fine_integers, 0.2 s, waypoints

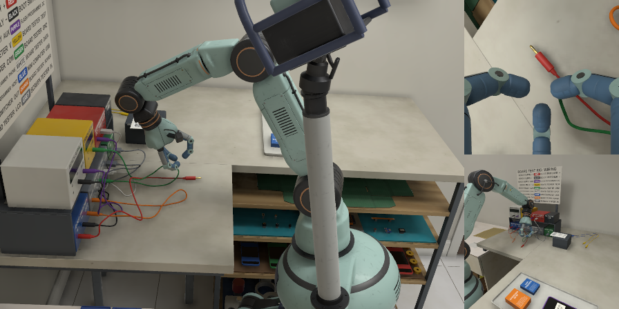R 367 -44 914, -42 -29 -86, 70 50 -51, 22, tips 0 -21 132, 16 9 132, -16 9 131. Base. Camera -117 1117 1683, 24 -83 -51, -95 -31 6
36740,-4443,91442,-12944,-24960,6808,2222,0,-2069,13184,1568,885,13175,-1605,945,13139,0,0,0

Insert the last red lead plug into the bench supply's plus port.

36186,-4766,90642,-13045,-24888,6788,1476,0,-1669,12984,968,585,12875,-1005,645,12839,17,0,-2
